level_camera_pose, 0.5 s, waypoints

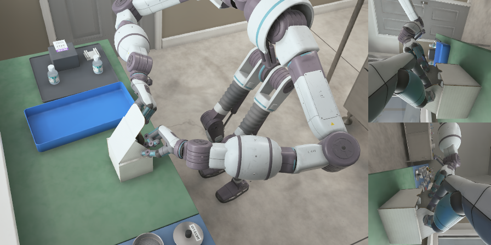R -136 1092 1002, -46 60 -66, 69 -23 -69, 3, tips 23 41 152, 25 73 155, 9 56 80. L -86 1095 891, -80 60 -1, 18 23 -96, 0, tips 21 -45 152, 25 -65 155, 9 -56 78. Base. Camera 1234, 4 73 68, 100 -5 0
R466773501454560434569477431003t500500500i500500500m500500500 L478774473420560499518523404000t500500500i500500500m500500500 B500500500

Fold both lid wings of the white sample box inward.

R473768507455561435561468428021t499487501i498513500m500498512 Lt501499500i501505498m500500501
